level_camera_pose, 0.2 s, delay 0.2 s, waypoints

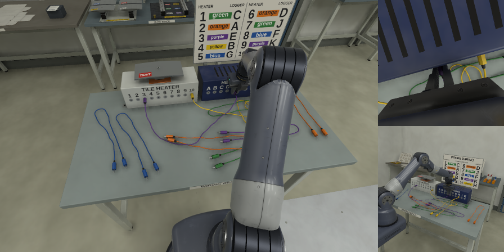R 231 583 707, -5 95 32, 99 0 16, 13. Base. Head -9 50. Camera 648, 1 77 64, 100 -1 0
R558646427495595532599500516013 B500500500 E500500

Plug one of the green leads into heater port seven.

R558646427495594533599500515021
